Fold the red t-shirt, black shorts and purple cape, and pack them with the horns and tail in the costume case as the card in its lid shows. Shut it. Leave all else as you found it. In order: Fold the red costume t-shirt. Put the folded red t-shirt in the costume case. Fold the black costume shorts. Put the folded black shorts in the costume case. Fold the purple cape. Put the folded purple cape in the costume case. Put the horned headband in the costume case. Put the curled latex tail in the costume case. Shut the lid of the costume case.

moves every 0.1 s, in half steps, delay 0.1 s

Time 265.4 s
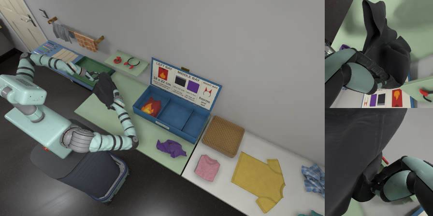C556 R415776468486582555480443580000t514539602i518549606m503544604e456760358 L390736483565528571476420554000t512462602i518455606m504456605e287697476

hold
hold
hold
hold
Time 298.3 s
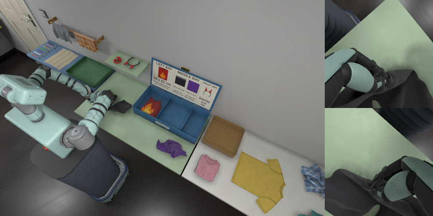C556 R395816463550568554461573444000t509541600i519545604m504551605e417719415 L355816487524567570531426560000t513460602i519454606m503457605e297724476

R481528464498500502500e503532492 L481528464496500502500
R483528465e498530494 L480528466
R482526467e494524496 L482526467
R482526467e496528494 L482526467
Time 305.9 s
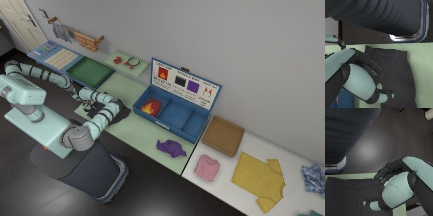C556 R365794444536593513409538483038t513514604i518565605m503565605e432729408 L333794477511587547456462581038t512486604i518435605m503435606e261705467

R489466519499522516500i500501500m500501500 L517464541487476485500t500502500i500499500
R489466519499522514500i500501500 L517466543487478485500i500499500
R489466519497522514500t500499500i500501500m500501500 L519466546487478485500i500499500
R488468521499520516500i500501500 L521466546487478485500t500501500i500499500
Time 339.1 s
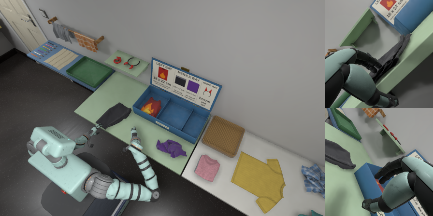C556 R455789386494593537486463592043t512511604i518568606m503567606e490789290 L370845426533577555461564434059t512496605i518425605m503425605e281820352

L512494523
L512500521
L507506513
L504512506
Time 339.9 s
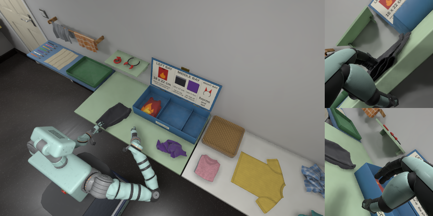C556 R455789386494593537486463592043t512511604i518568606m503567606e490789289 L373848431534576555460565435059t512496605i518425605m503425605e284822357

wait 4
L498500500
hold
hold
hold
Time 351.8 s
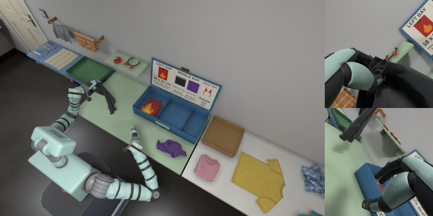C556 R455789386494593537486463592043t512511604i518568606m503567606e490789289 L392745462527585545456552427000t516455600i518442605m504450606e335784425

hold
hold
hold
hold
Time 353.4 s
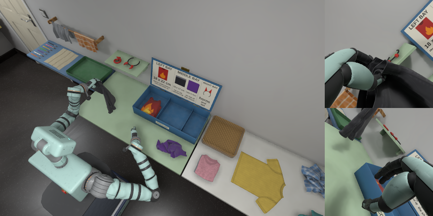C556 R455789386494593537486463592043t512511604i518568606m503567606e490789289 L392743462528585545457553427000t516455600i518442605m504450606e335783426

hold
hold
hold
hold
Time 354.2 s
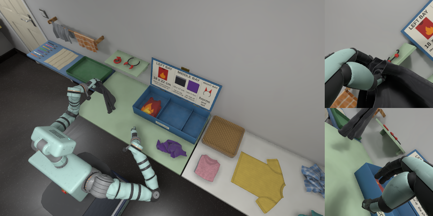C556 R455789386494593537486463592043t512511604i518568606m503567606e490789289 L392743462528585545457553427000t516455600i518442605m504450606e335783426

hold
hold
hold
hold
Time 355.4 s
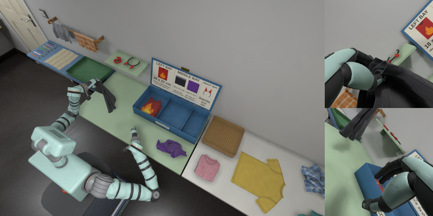C556 R455789386494593537486463592043t512511604i518568606m503567606e490789289 L392743462528585545457553427000t516455600i518442605m504450606e335783426

B500499500
B501495500
B504488500
B506480500
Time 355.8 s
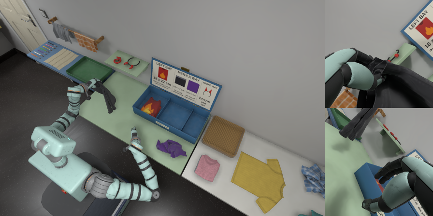C556 R455788386494593537486463592043t512511604i518568606m503567606e493789289 L392743461528585545457553427000t516455600i518442605m504450606e338783425

B508472500
B510464500
B512458500
B513453500
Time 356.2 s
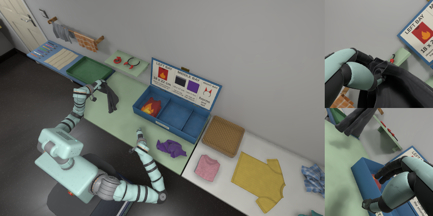C556 R467789383494593537486463592043t512511604i518568606m503567606e503789286 L404743459528585545457553427000t516455600i518442605m504450606e349783422

B514448500
B516443500
B517439500
B518436500
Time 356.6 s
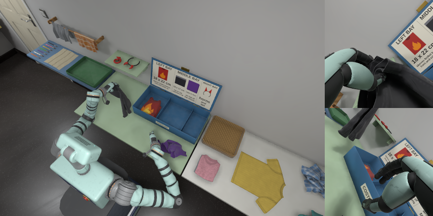C556 R490789376494593537486463592043t512511604i518568606m503567606e526789280 L427743452528585545457553427000t516455600i518442605m504450606e371783416

B519435500
B519434500
B519433500
B518434500
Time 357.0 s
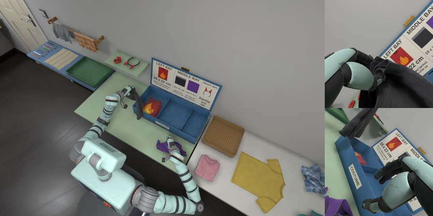C556 R520789368494593537486463592043t512511604i518568606m503567606e555789272 L457743444528585545457553427000t516455600i518442605m504450606e400783408

B518436500
B517439500
B516443500
B515447500
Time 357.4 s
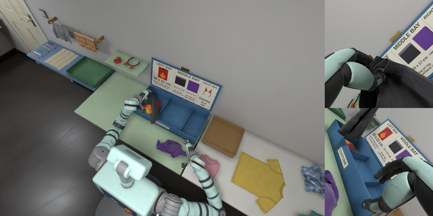C556 R552789359494593537486463592043t512511604i518568606m503567606e590789262 L489742435528585545457553427000t516455600i518442605m504450606e435783398

B514452500
B512458500
B510464500
B508471500
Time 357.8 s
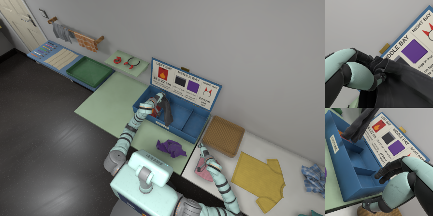C556 R570789354494593537486463592043t512511604i518568606m503567606e605789258 L508743430528585545456553427000t516455600i518442605m504450606e450783394

B506479500
B504486500
hold
hold
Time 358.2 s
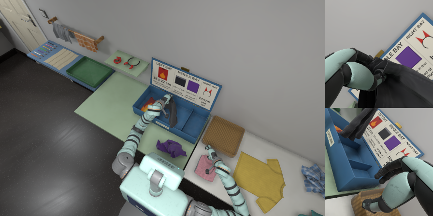C556 R581789352494593537486463592043t512511604i518568606m503567606e616789255 L518742427528585545457553427000t516455600i518442605m504450606e461783391

L492496499
hold
hold
hold
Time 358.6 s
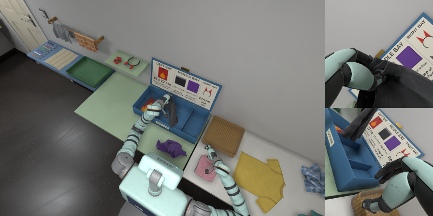C556 R580789352494593537486463592043t512511604i518568606m503567606e616789255 L516742428528585545457553427000t516455600i518442605m504450606e461783391

hold
hold
hold
hold
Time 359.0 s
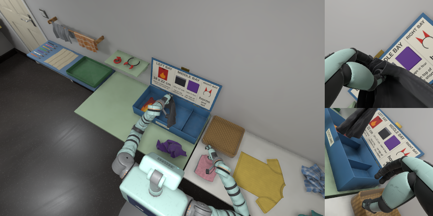C556 R580789352494593537486463592043t512511604i518568606m503567606e616789255 L517742427528585545457553427000t516455600i518442605m504450606e461783391

hold
hold
hold
hold
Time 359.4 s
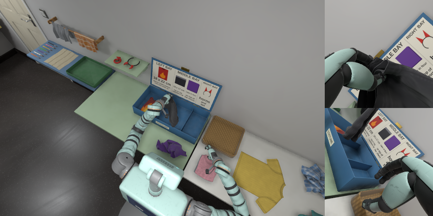C556 R580789352494593537486463592043t512511604i518568606m503567606e616789255 L517742427528585545457553427000t516455600i518442605m504450606e461783391

hold
hold
hold
hold
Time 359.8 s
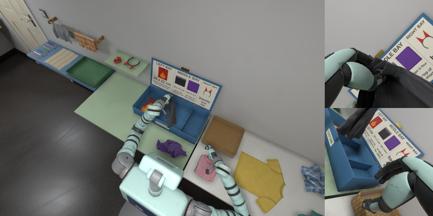C556 R580789352494593537486463592043t512511604i518568606m503567606e616789255 L517742427528585545457553427000t516455600i518442605m504450606e461783391

hold
hold
hold
hold
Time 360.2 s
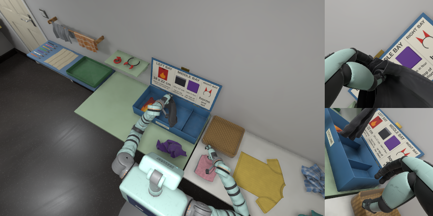C556 R580789352494593537486463592043t512511604i518568606m503567606e616789255 L517742427528585545457553427000t516455600i518442605m504450606e461783391

hold
hold
hold
hold
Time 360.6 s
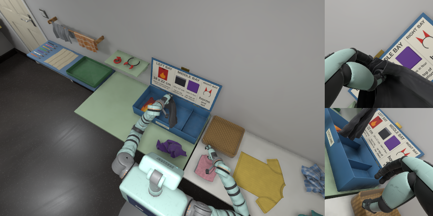C556 R580789352494593537486463592043t512511604i518568606m503567606e616789255 L517742427528585545457553427000t516455600i518442605m504450606e461783391

hold
hold
hold
hold
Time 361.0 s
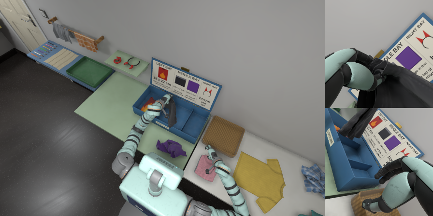C556 R580789352494593537486463592043t512511604i518568606m503567606e616789255 L517742427528585545457553427000t516455600i518442605m504450606e461783391

hold
hold
hold
hold
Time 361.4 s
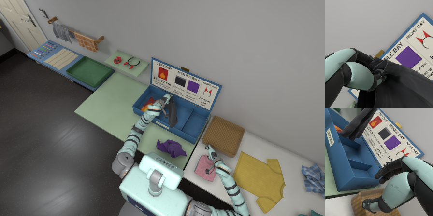C556 R580789352494593537486463592043t512511604i518568606m503567606e616789255 L517742427528585545457553427000t516455600i518442605m504450606e461783391

hold
hold
hold
hold
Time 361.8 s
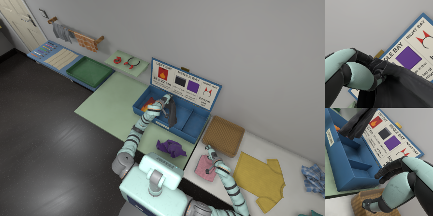C556 R580789352494593537486463592043t512511604i518568606m503567606e616789255 L517742427528585545457553427000t516455600i518442605m504450606e461783391

hold
hold
hold
hold
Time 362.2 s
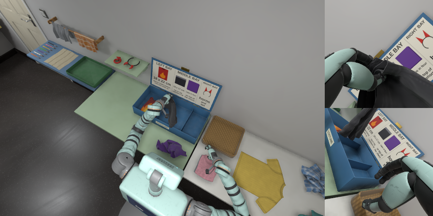C556 R580789352494593537486463592043t512511604i518568606m503567606e616789255 L517742427528585545457553427000t516455600i518442605m504450606e461783391

hold
hold
hold
hold
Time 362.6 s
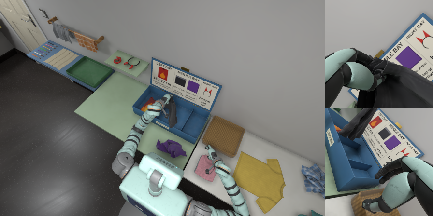C556 R580789352494593537486463592043t512511604i518568606m503567606e616789255 L517742427528585545457553427000t516455600i518442605m504450606e461783391

L501498508498500502500
L507500519494500504500
L512504529490500505500
L515506535489500507500
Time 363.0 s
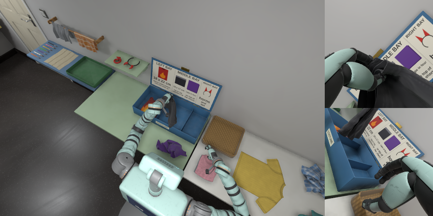C556 R580789352494593537486463592043t512511604i518568606m503567606e616789255 L518743430526587542456550425000t516455600i518442605m504450606e462781392

L515508537489500509500
L513510537487500507500
L513512535487500507500
L514514533489500507500
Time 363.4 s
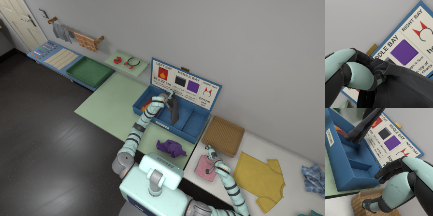C556 R580789352494593537486463592043t512511604i518568606m503567606e616789255 L522746438521591534453540422000t516455600i518442605m504450606e464777393

L512516533490500505500
L512516531490500505500
L512520529489500507500
L512522529492500505500
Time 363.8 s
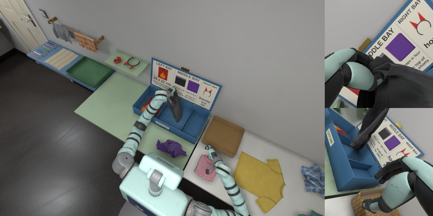C556 R580789352494593537486463592043t512511604i518568606m503567606e616789255 L525750446516595526451530418000t517455600i518442604m504451606e466773394

L510526529492500505500
L510528527490500505500t500481488
L510528525492500505500
L508532525492500505500
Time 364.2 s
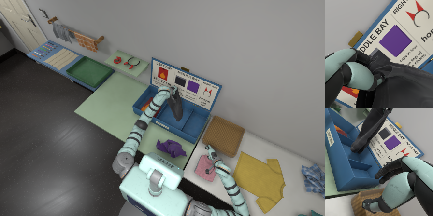C556 R580789352494593537486463592043t512511604i518568606m503567606e616789255 L528757452511598518450521416000t517455600i518442604m504451606e468770394

L508534523492500505500
L508534521492500505500
L505528516494500504500
L503520510496500502500
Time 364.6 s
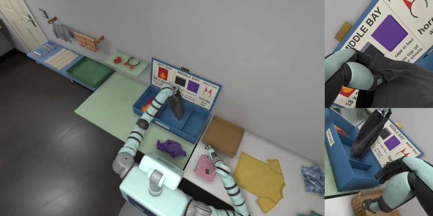C556 R580789352494593537486463592043t512511604i518568606m503567606e616789255 L530766458506599510449512415000t517455600i518442604m504451606e470768394

hold
L498498498
hold
hold
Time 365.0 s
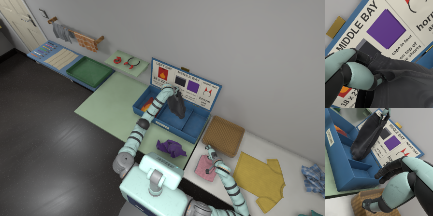C556 R580789352494593537486463592043t512511604i518568606m503567606e616789255 L531769460505599509449510415000t517455600i518442604m504451606e471768394

hold
hold
hold
L498494496
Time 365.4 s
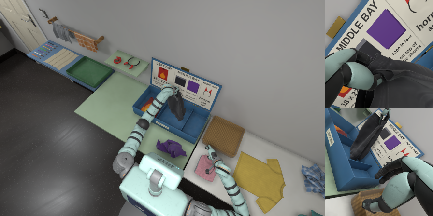C556 R580789352494593537486463592043t512511604i518568606m503567606e616789255 L531769460506599509449511415000t517455600i518442604m504451606e471768394

hold
hold
L496496498
hold
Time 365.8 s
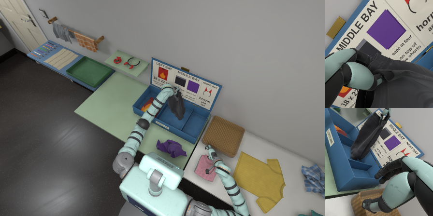C556 R580789352494593537486463592043t512511604i518568606m503567606e616789255 L531768459506599509449511415000t517455600i518442604m504451606e471768394

hold
hold
hold
hold
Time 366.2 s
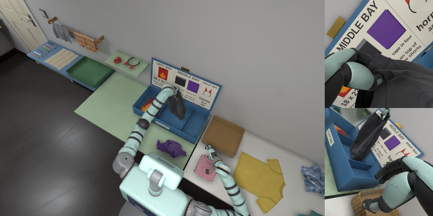C556 R580789352494593537486463592043t512511604i518568606m503567606e616789255 L531768459506599509449511415000t517455600i518442604m504451606e471768394

hold
hold
hold
hold
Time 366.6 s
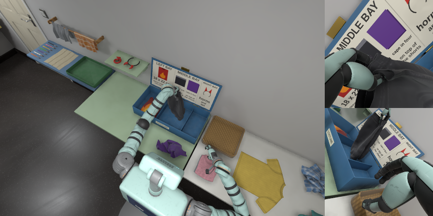C556 R580789352494593537486463592043t512511604i518568606m503567606e616789255 L531768459506599509449511415000t517455600i518442604m504451606e471768394

hold
hold
hold
L506500506500498500500
